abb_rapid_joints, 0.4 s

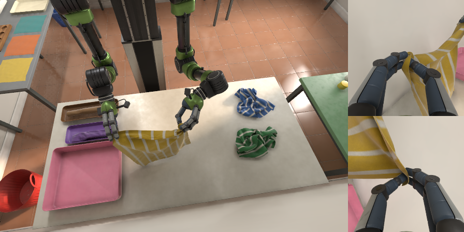R joints -14 0 137 -3 -91 3, 587 -116 470, 99 16 -7, 7 1 100, 0, tips 0 -5 145, 12 4 146, -12 5 148. L joints 15 3 123 71 -95 16, 585 146 470, 86 -51 -2, -47 -76 -45, 0, tips 0 5 145, 12 -5 148, -12 -8 147. Torso joints 765. Base. Camera 822 88 1057, -44 5 -90, 14 99 -1
T_ROB_R: MoveAbsJ [-13.7,-0.3,137.3,-3.3,-90.9,3.2], vmax, fine, tool0;
T_ROB_R: g_MoveTo 0.0;
T_ROB_R: Set_thumb [0.0,-4.9,145.4];
T_ROB_R: Set_index [11.5,4.0,146.5];
T_ROB_R: Set_middle [-11.5,4.6,147.9];
T_ROB_L: MoveAbsJ [15.1,3.2,123.3,71.5,-95.1,16.0], vmax, fine, tool0;
T_ROB_L: g_MoveTo 0.0;
T_ROB_L: Set_thumb [0.0,5.3,145.5];
T_ROB_L: Set_index [11.5,-4.8,147.8];
T_ROB_L: Set_middle [-11.5,-7.6,146.6];
Set_torso [765.2];
Set_base [0.0,0.0,0.0];

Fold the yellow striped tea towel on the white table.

T_ROB_R: g_MoveTo 0.5;
T_ROB_R: Set_thumb [0.0,13.4,135.6];
T_ROB_R: Set_index [11.5,-9.5,139.4];
T_ROB_R: Set_middle [-11.5,-12.1,139.3];
T_ROB_L: Set_thumb [0.0,-11.4,136.9];
T_ROB_L: Set_index [11.5,11.0,140.0];
T_ROB_L: Set_middle [-11.5,5.1,141.0];
